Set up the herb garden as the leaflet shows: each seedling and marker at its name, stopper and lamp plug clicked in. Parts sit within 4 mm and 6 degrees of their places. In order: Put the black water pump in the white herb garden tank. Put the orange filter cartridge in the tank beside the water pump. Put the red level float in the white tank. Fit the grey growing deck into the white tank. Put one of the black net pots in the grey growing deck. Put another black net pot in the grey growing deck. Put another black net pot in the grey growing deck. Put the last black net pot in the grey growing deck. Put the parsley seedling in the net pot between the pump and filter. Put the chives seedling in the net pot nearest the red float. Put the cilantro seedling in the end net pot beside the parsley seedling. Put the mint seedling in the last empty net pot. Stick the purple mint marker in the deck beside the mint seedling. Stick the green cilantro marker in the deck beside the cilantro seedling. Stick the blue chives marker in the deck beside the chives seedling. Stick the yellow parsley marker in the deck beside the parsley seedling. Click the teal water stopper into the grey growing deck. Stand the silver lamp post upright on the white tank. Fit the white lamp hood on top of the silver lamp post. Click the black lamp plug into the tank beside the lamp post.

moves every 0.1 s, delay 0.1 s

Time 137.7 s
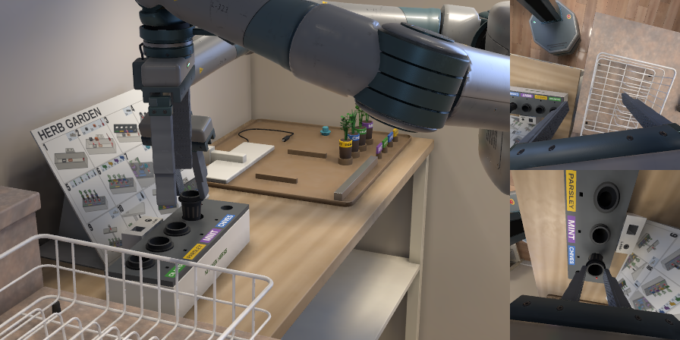C520 R466641618512593535406500534040e514563659 L471593504500600500493500400128e540546459

R501520501
R501515501
R502511501
R502506501
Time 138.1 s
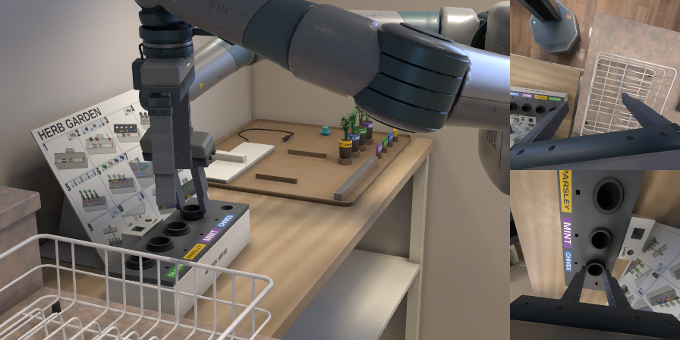C520 R467647618513593535406500534040e513567659 L471593504500600500493500400128e540546459

hold
hold
hold
R501499501499500500514
hold
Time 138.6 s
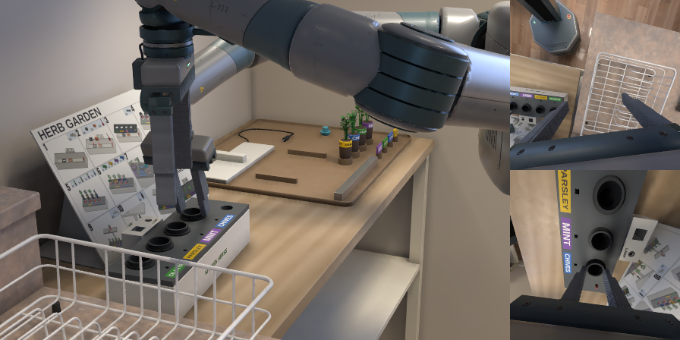C520 R467649618512593535406500534040e513568659 L471593504500600500493500400128e541546459

hold
hold
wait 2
R502483502
R504469505500500501492
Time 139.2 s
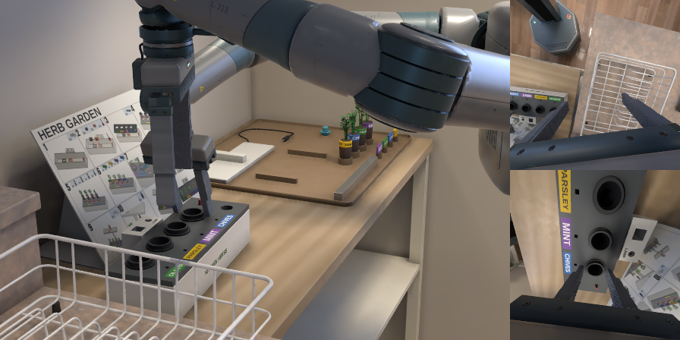C520 R467649618513593534406500534054e513568659 L471593504500600500493500400128e541546459

R510459515498500502500
R519461527495500502500e508472545
R529469544492501503500e515474571
R538479558490501503500
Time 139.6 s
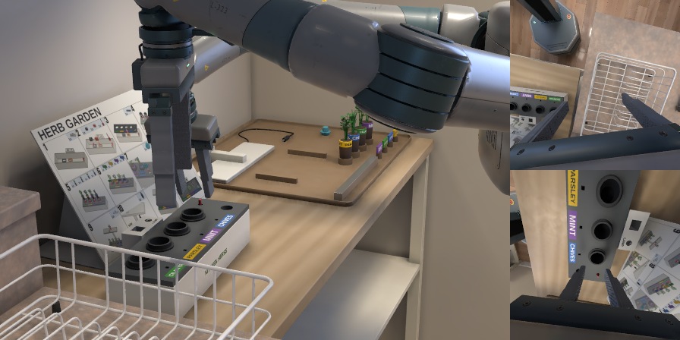C520 R469639622511594532406499534046e515561666 L471593503500600500493500400128e540546459

R544488567488501504500
R547494571487501504500
R548497571487501504500
R548498571487502504500
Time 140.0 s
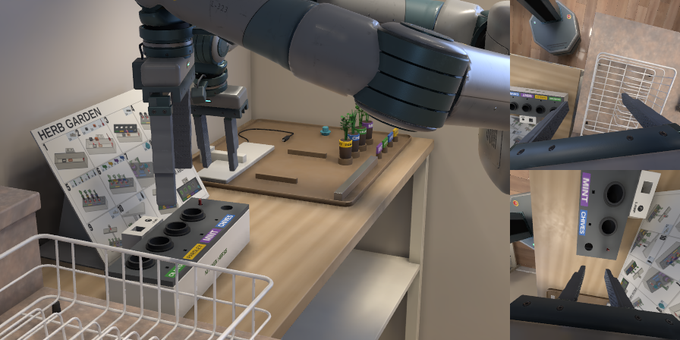C520 R481633642506598520406498535046e525555698 L471593504500600500493500400128e540546459

R548499571487502504500e568509589
R548499572487501504500
R548499572488501504500
R548499572488501504500
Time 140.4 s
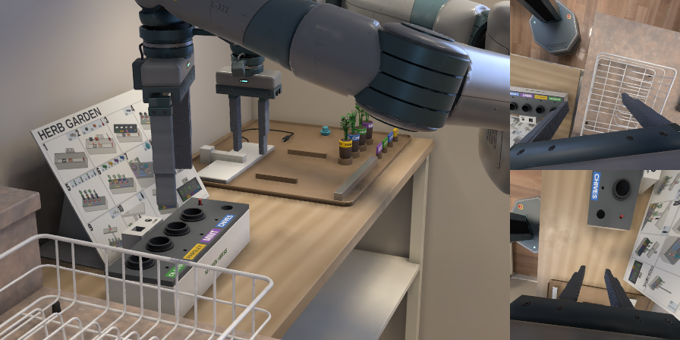C520 R496633665500600506407498536046e546558730 L471593504500600500493500400128e541546459

R548499571488501504500
R548499571487501504500
R548498570487501504500
R547497571488501504500
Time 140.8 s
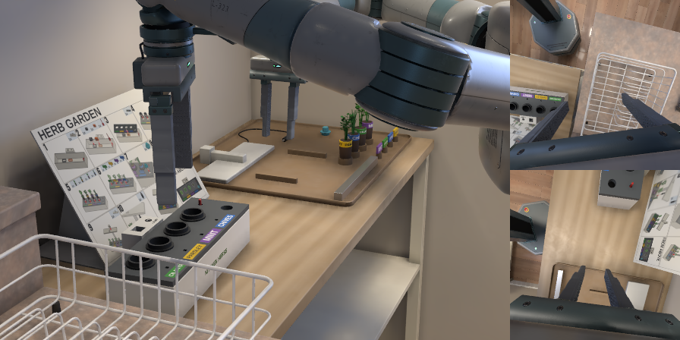C520 R510633686496600493407498537046e578565752 L471593504500600500493500400128e540546459

R547497570488501505500
R547497570488501505500
R547497570488502505500
R547497570488502505500e579518498 Le498499502
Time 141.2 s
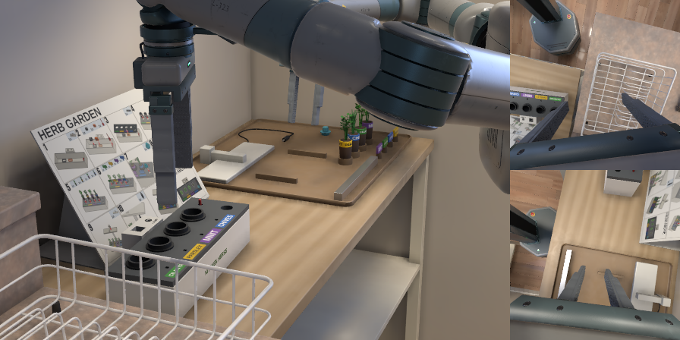C520 R527632712489597477408499538046e613572761 L471593504500600500493500400128e540546459

R547497571488501505500 Le497503502
R546497570488501505500
R547498570488501504500
R546499569489501504500
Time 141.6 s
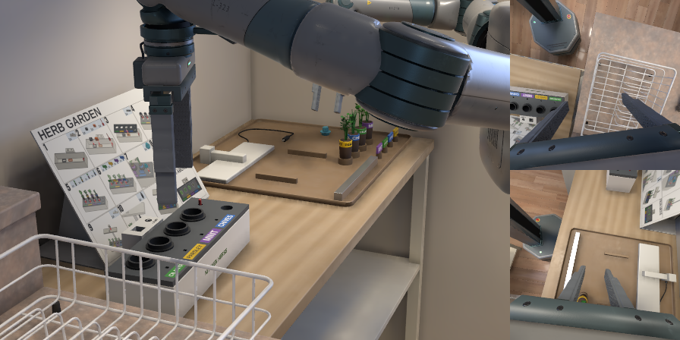C520 R542631736483591463408499540046e639579759 L471593504500600500493500400128e540547459

R543506564490501504500
R538514556491501504500e517506495
R527525539494500503500e508507497
R517530524497500501500
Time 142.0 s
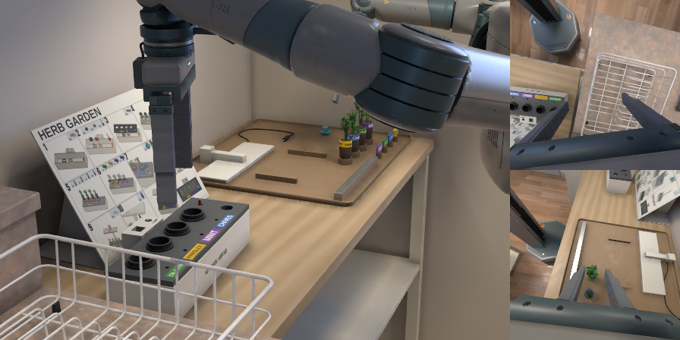C520 R555632755478586453409500541046e650581757 L471593504500600500493500400128e540547459

R508525510499500500500
hold
hold
hold
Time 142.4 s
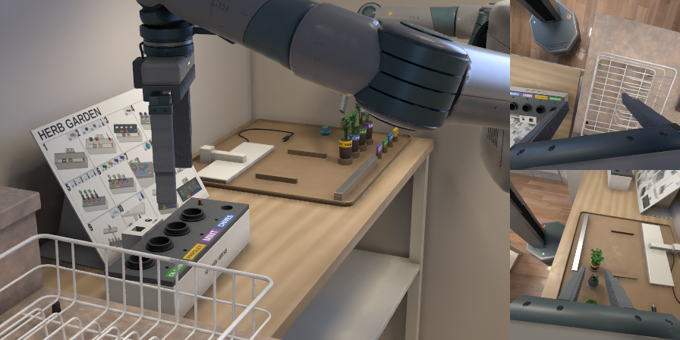C520 R561641764477582448409500541046e650583756 L471593504500600500493500400128e540547459

hold
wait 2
R500498497
hold
R500498497
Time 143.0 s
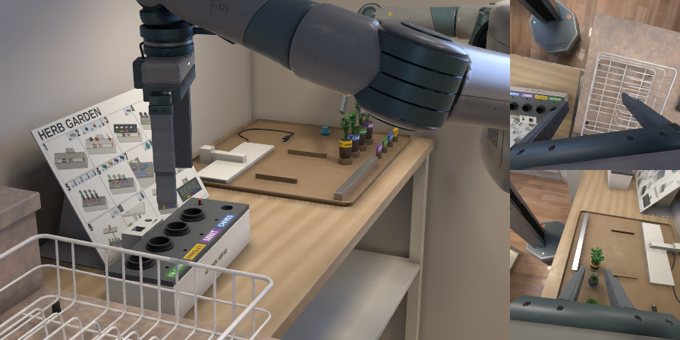C520 R561642764477583449409500542046e651583756 L471593504500600500493500400128e540547459

hold
hold
R497508493
R494517488
